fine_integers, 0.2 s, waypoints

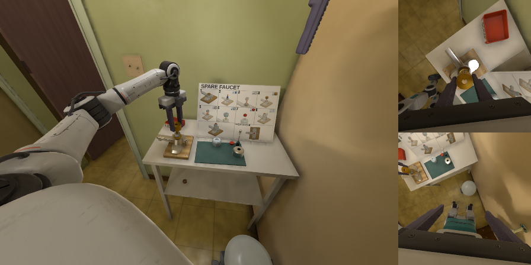R 373 3 506, 0 0 -100, 0 -100 0, 128. L 500 482 142, 0 0 -100, 100 9 0, 47. Base. Head 38 37. Camera 138 54 514, 63 49 -60, 62 -79 0
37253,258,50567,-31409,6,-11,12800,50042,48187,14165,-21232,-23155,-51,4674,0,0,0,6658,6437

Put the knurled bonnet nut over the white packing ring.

37225,243,50627,-31408,7,-11,12800,50040,48191,11689,-21230,-23158,-58,3461,6,24,-3,6524,6288
